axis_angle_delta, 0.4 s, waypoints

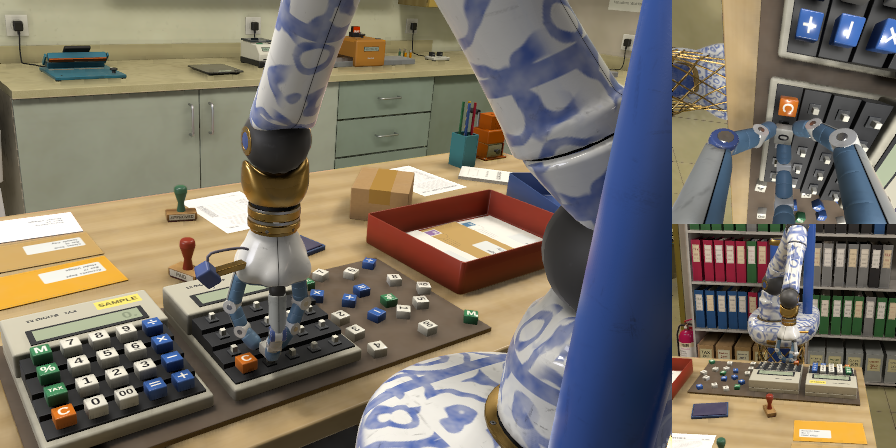R 393 143 61, 0 1 -100, 96 -27 0, 20, tips 0 -18 146, 17 10 146, -14 8 146. Base. Camera -241 437 487, 80 -48 -36, -49 -87 6

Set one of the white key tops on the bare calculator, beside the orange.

position: 0.1 0.0 -1.1; rotation: 0.54 -0.82 0.17 0.1; gripper: 2.0; thumb: 0.0 -0.1 0.0; index: 0.1 0.0 0.0; middle: -0.1 0.0 0.0
base: 0.0 0.0 0.0
